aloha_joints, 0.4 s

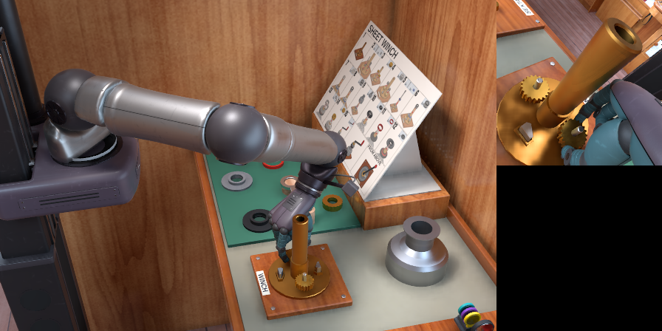R joints 41 86 57 86 104 -95 19, 455 -112 49, 3 -10 -99, -92 -39 1, 20, tips 16 22 124, 16 69 126, 7 45 62, -10 43 56, -22 42 51. Torso joints 802. Base. Camera 206 -1041 954, 14 81 -57, 98 -19 -3
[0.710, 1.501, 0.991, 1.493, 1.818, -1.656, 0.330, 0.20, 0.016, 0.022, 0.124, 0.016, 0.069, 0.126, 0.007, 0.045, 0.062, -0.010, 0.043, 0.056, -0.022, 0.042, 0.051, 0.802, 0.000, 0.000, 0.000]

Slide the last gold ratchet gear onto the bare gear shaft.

[0.710, 1.502, 0.990, 1.493, 1.817, -1.655, 0.330, 0.06, 0.016, 0.023, 0.124, 0.015, 0.067, 0.125, 0.007, 0.044, 0.063, -0.010, 0.043, 0.055, -0.021, 0.041, 0.051, 0.802, 0.000, 0.000, 0.000]
